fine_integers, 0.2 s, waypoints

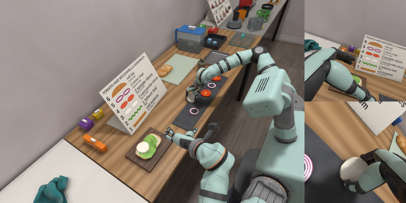R 619 -240 17, -23 0 -97, 97 0 -23, 21, tips 13 23 104, 20 61 105, 5 52 101. L 448 208 310, 40 -77 -49, -87 -49 6, 81, tips 13 10 103, 18 -89 104, 3 -89 105. Base. Camera 234 602 887, 47 -55 -69, -81 -58 -9
61900,-24000,1691,-20988,-21003,2445,2139,1306,2268,10380,2003,6105,10526,511,5229,10133,44819,20773,30967,20186,-11346,11408,8060,1272,1029,10332,1783,-8898,10428,341,-8947,10526,0,0,0

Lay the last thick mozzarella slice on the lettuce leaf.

61673,-24019,1048,-20788,-20825,2618,1345,1306,2868,10280,1903,5505,10426,511,5229,10433,44897,20729,30927,20200,-11351,11391,8060,1271,1025,10334,1784,-8896,10429,341,-8945,10527,-26,-26,-1
